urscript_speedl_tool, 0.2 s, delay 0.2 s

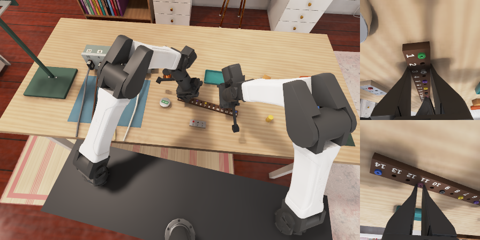R 194 702 416, -3 88 48, -100 0 -6, 8. L 35 711 467, 47 87 -15, 32 -1 95, 29. Camera 726, 0 89 45, 100 0 0

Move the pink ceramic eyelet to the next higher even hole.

speedl(in_tool([-0.006, 0.000, -0.011, 0.03, 0.01, -0.01]), a=5) # right
rq_move(245) # right
speedl(in_tool([0.000, 0.000, 0.000, 0.00, 0.00, 0.00]), a=5) # left
rq_move(190) # left
